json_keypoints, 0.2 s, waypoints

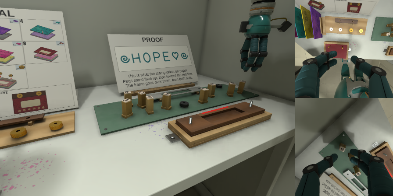R 491 -550 905, 0 0 -100, -81 59 0, 30, tips 0 -24 145, 12 23 146, -12 23 146. L 436 137 1057, 0 0 -100, 0 -100 0, 34, tips 0 26 145, 12 -25 146, -12 -25 146. Base. Camera 185 -39 989, 84 -39 -38, -42 -91 0
{"right": {"points": [490.9, -549.5, 1024.9, 510.6, -564.5, 904.8, 470.4, -535.0, 904.9], "thumb": [0.0, -24.1, 145.4], "index": [11.5, 22.9, 146.4], "middle": [-11.5, 22.9, 146.4]}, "left": {"points": [435.7, 136.9, 1176.9, 435.7, 110.0, 1056.9, 435.7, 163.6, 1056.9], "thumb": [0.0, 26.2, 145.3], "index": [11.5, -24.6, 146.2], "middle": [-11.5, -24.6, 146.2]}, "base": [0.0, 0.0, 0.000]}

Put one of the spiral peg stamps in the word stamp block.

{"right": {"points": [491.0, -557.6, 1002.5, 508.8, -575.5, 882.5, 473.3, -540.5, 882.4], "thumb": [0.0, -24.0, 145.4], "index": [11.5, 22.5, 146.4], "middle": [-11.5, 22.5, 146.4]}, "left": {"points": [436.0, 136.9, 1176.8, 435.9, 109.7, 1056.8, 435.8, 164.0, 1056.8], "thumb": [0.0, 25.6, 145.3], "index": [11.5, -24.9, 146.3], "middle": [-11.5, -24.9, 146.3]}}
